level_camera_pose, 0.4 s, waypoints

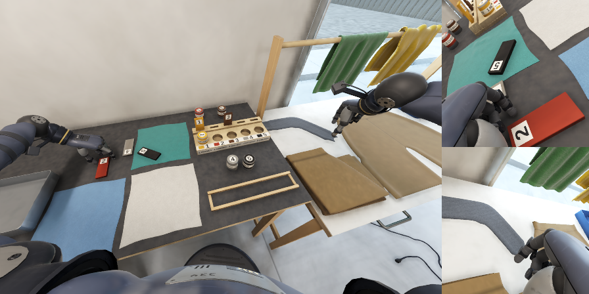R 412 359 399, -1 100 0, 43 0 90, 38, tips 15 10 124, 15 83 126, 6 44 74, -10 40 66, -22 39 60. L -502 518 366, 3 100 -9, -95 0 -32, 36, tips 15 -12 124, 15 -83 125, 6 -44 74, -10 -40 66, -22 -39 59. Base. Head 5 50. Camera 1392, 0 76 64, 100 0 0
R603590350499600500543500590038t500500500i500500500m500500500r500500500l500500500 L375630341503600491405500468036t500500500i500500500m500500500r500500500l500500500 B500500500 E500500

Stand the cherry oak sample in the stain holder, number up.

L374630341502600491405500468027t500493500i500505501 E501500
